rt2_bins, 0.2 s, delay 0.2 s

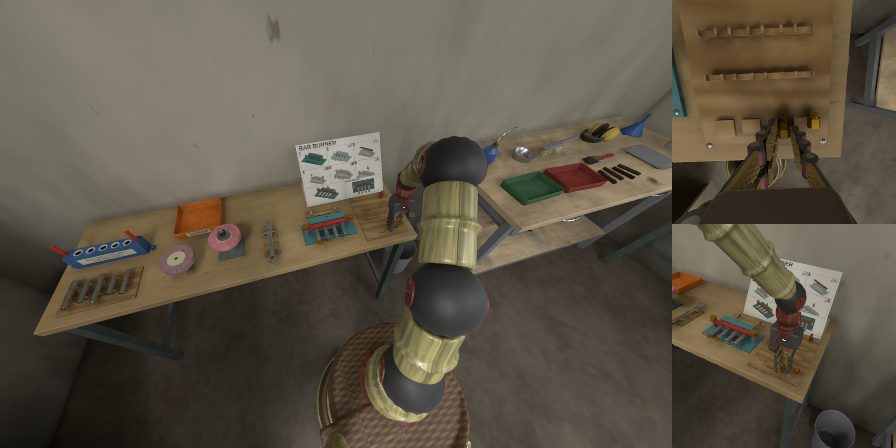R 549 -320 29, 1 0 -100, -8 -100 0, 19. Camera 49 160 841, 58 -23 -78, -36 -93 0

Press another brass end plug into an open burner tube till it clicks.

0 129 150 135 128 128 128 255
